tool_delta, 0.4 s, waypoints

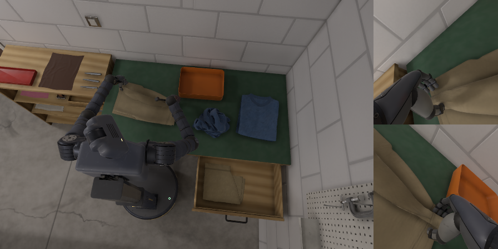R -99 1527 744, -2 98 -18, 15 18 97, 40, tips 15 19 124, 21 74 125, 4 74 125, -13 75 122, -28 76 109. L -486 1528 908, -2 99 -14, -15 -14 -98, 41, tips 15 -19 124, 21 -75 125, 4 -74 125, -13 -75 122, -28 -77 109. Base. Camera 2361, 0 93 36, 100 0 0

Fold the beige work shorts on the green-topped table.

R526560476453501500499t500500500i500500500m500500500r500500500l500500500 L514422478543500500501t500500500i500500500m500500500r500500500l500500500 B500500500
